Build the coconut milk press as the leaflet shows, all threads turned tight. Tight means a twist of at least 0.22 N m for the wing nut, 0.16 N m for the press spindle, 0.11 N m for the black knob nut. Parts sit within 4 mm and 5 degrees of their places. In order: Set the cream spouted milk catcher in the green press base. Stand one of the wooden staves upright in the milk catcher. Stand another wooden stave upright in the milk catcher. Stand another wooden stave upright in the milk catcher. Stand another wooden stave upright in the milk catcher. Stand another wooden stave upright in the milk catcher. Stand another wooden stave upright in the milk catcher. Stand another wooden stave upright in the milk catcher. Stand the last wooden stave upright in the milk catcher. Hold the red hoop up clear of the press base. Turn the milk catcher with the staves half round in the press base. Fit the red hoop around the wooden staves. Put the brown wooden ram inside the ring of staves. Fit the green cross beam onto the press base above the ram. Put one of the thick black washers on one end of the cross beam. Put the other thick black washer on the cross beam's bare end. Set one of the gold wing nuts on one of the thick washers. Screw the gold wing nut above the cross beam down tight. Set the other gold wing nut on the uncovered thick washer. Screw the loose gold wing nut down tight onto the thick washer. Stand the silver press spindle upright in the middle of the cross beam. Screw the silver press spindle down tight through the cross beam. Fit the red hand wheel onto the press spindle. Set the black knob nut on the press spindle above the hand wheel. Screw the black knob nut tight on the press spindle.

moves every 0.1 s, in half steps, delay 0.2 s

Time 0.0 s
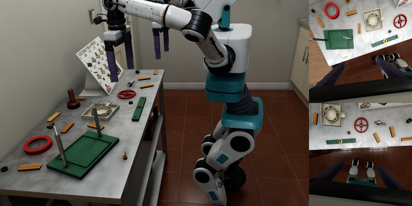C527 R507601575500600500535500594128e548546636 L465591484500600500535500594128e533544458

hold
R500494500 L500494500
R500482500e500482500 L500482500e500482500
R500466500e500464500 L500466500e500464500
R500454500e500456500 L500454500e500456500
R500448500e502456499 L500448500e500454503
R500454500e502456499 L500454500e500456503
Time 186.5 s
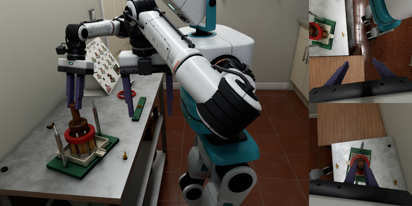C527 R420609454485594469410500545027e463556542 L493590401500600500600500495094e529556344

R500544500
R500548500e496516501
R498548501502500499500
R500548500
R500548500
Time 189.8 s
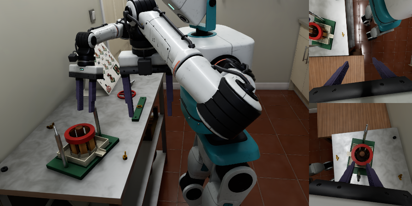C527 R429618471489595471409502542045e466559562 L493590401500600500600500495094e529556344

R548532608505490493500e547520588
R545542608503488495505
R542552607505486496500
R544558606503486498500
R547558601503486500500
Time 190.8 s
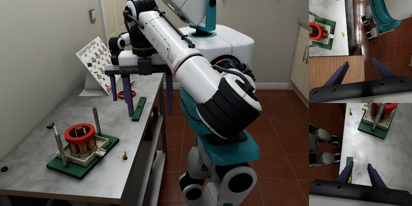C527 R457641527498597475402504521056e506575606 L493590401500600500600500495094e529556344

R549530545500492503500
R539522533
R526516523501498502500
R514508514501498502500
R507504505
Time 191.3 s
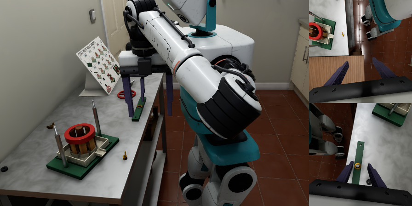C527 R470650541497597474401500514056e526577611 L493590401500600500600500495094e529556344

hold
R500500500
hold
R498504501
R498510501
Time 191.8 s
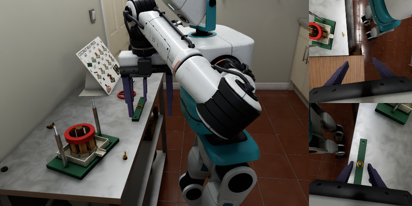C527 R472651542496597474401500513056e527577612 L493590401500600500600500495094e529556344

R500522500
R502532499
R502536499
R500532500
R500524500
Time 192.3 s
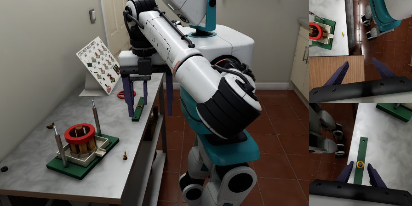C527 R472657542497597474401500513056e526577611 L493590401500600500600500495094e529556344

R500514500
R500508500
hold
hold
R500498500500500500467
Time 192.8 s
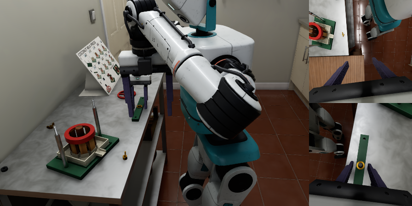C527 R472662542496597474401500513056e525577611 L493590401500600500600500495094e529556344

hold
hold
hold
hold
hold
hold
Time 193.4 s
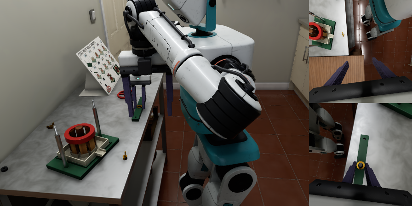C527 R472661542497597474401500513034e525577611 L493590401500600500600500495094e529556344

hold
R498496497
R497490492500500497500
R491482482504500492500
R484476470506500488500
R475464453506500482500e405492471
R470458440508502478500e384484454 Le503496500
R463454425510502477500e375478436
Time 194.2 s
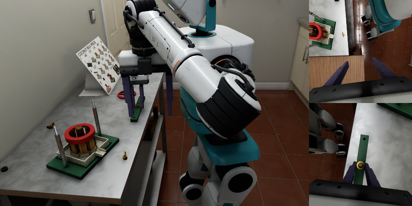C527 R469658537505597478401508514034e510577607 L493590401500600500600500495094e529555344

R463448415508502475500
R462438405508504478500
R464436401508504484500
R467430401505506491500
R470424401503508495500e442464411
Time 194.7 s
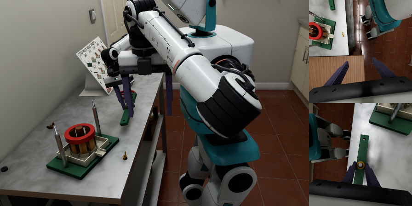C527 R459645514526596487406528518034e478571584 L493590401500600500600500495094e529555344

R473420402503508500500e454458414
R474420403501510504500e465458418
R465424405499512508500e474458419
R454430404497512512500e481460418
R444436404493514521500e489462425
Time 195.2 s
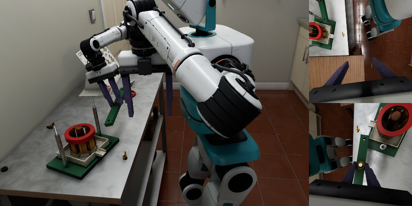C527 R452626489528595489408530526034e467563564 L493590401500600500600500495094e529555344

R438444409493514526500e495464433
R435454419491514527500e499470444
R435464429490514529500e501476453
R442474444491512527500e503482465
R454480458493510521500e502490473
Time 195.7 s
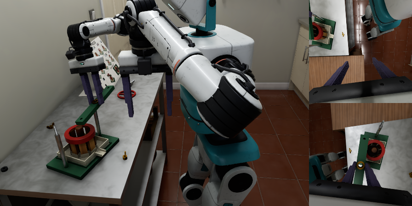C527 R435610462505598482409512539034e464552541 L493590401500600500600500495094e529555344

R466486473494506515500e501492482
R478492485496504511500e501496492
R491496495e500498497
Re500498500
hold
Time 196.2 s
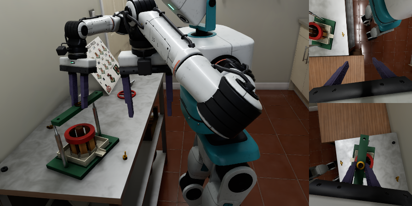C527 R426608452489597477411500545034e464550536 L493590401500600500600500495094e529555344

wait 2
R500494500
R497496502
R492498503
R489498506
R491496505
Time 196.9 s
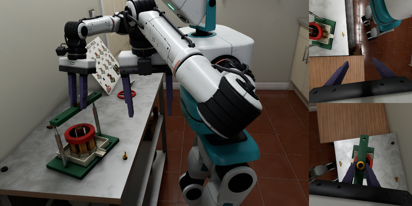C527 R424608453489597477411500545034e464551536 L493590401500600500600500495094e529555344

R491496505
R491496505
R492498503498498501500
R494500502
R495502504
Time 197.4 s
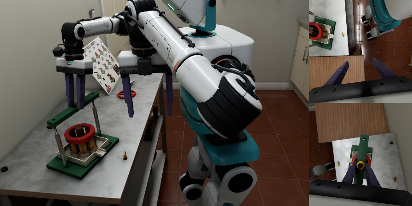C527 R422609454489597477410500544034e463552536 L493590401500600500600500495094e529555344

R497504502
R498506501
R500504500
R500504500
R501504502
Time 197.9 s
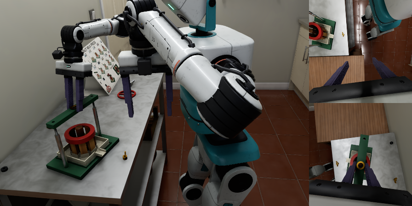C527 R420612454489597477410500544034e463553536 L493590401500600500600500495094e529555344

R501506502
R500506500
R502506499
R503504500
R503504500
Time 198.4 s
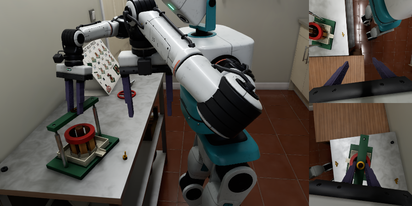C527 R420614454489597477410500544034e463555537 L493590401500600500600500495094e529555344

R501506502
R500506500e500498500
R500504500e500498500
R503504500
R503506500
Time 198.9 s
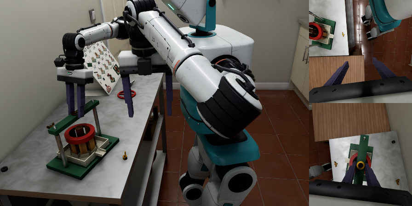C527 R420618454489597477410500544034e462556537 L493590401500600500600500495094e529555344

R500504500
R500504500
R501504502
R501500502
hold
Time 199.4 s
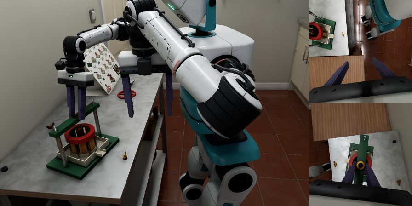C527 R420620454488597477410500544034e462557537 L493590401500600500600500495094e529555344

R501494502
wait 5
R500500500500500500514
hold
hold
hold
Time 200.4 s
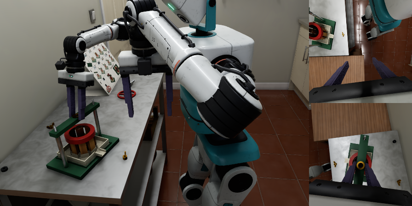C527 R420620454489597477410500544035e462557537 L493590401500600500600500495094e529555344

R500498500
R500492500
R502486503
R507480512502500499500
R514476524502500496500
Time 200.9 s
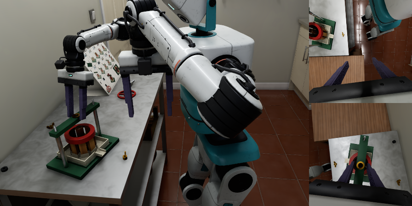C527 R420619454488597477410500544048e462556537 L493590401500600500600500495094e529555344

R521474539501502494500
R530478558502502493500
R537486575504502492500
R544496590505502491500e520490576
R548510602507504489500
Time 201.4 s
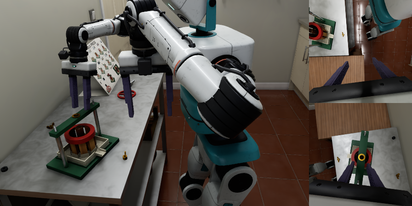C527 R426612465492597478411503545048e464554550 L493590401500600500600500495094e529555344

R550522611508504491500
R548532615508504491500
R547540616508506491497e544520590
R544546616508506494500e551520587
R543548614508506494500e557528585
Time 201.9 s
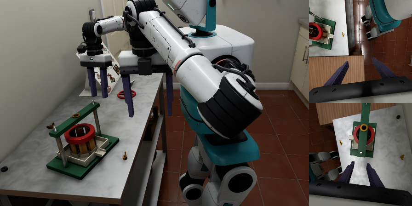C527 R439617495499599484413507549048e474557576 L493590401500600500600500495094e529555344

R541550616508506494500e562532578
R538550613509506495500e566530570
R536552612509506495500
R533554612509506498500
R528556608510508500500
